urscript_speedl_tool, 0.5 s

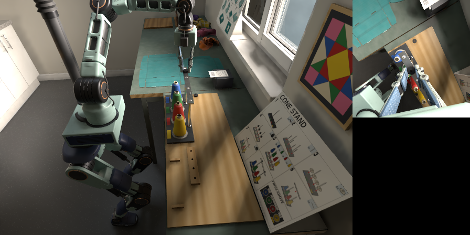R 31 477 886, 0 100 0, 98 0 -19, 24. Base. Camera 727, -2 67 74, 100 3 0

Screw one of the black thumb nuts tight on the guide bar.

speedl(in_tool([0.000, -0.001, 0.000, -0.01, 0.00, 2.07]), a=5)
rq_move(215)
set_base([0.000, 0.000, 0.000])
